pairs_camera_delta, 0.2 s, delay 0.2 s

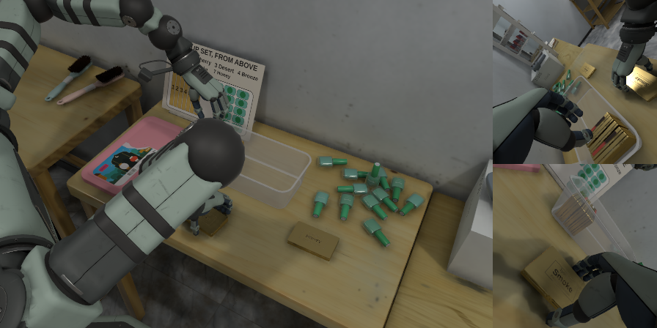R -85 123 982, 4 69 72, 61 -59 53, 70, tips 12 -3 104, 17 79 105, 4 80 105, -11 80 102. L -86 -106 977, 2 70 71, -86 -34 37, 22, tips 13 -22 104, 17 -57 106, 3 -57 106, -11 -57 103. Base. Camera 795, -1 -70 -71

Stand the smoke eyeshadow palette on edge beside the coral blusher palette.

R: position x=+0 y=+1 z=+1 rotation rx=+0.2 ry=+0.1 rz=-0.2 grip=-24 thumb thumb_x=+0 thumb_y=+9 thumb_z=+1 index index_x=+0 index_y=-9 index_z=+0 middle middle_x=+0 middle_y=-9 middle_z=+0 ring ring_x=+0 ring_y=-9 ring_z=+0 | L: position x=+0 y=+0 z=+0 grip=+1 thumb thumb_x=+0 thumb_y=+0 thumb_z=+0 index index_x=+0 index_y=+0 index_z=+0 middle middle_x=+0 middle_y=+0 middle_z=+0 | base forward=+0 left=+0 turn_left=+0.0
